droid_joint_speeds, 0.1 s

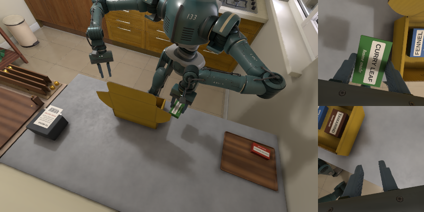R joints 75 57 -79 107 85 -66 -7, 488 -187 147, 23 35 -91, 83 -55 0, 30. L joints 82 62 -90 128 73 -84 76, 387 234 131, 17 3 -98, 16 -99 0, 54. Torso joints 423. Base. Camera 804 383 762, -47 -30 -83, -63 77 8

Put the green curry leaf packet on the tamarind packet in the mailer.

[0.00, 0.00, 0.00, 0.00, 0.00, 0.00, 0.01, 0.72, -0.04, -0.91, 0.09, -0.49, 0.01, -0.23, 0.65, 0.52, 0.000, 0.000, 0.000, 0.00]
